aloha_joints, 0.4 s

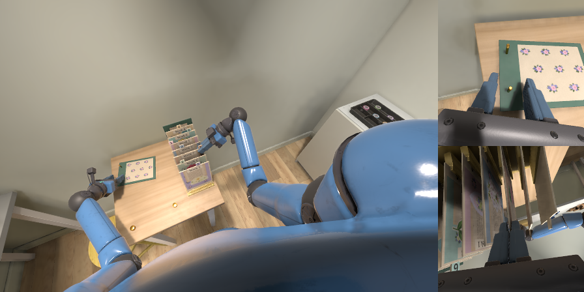R joints 7 16 97 59 -113 -67, 500 -91 992, -8 81 -59, -99 0 14, 6. L joints 27 7 86 35 -63 127, 588 344 838, 67 -23 -70, -32 -95 1, 42. Torso joints 706. Base. Camera 97 -25 1620, 52 -20 -83, -36 -93 0
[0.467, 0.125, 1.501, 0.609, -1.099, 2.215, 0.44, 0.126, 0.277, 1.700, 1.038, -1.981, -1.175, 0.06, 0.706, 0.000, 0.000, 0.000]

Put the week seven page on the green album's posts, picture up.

[0.501, 0.003, 1.777, 0.449, -1.077, 2.499, 0.44, 0.074, 0.274, 1.758, 1.179, -1.886, -1.045, 0.00, 0.706, 0.000, 0.000, 0.000]
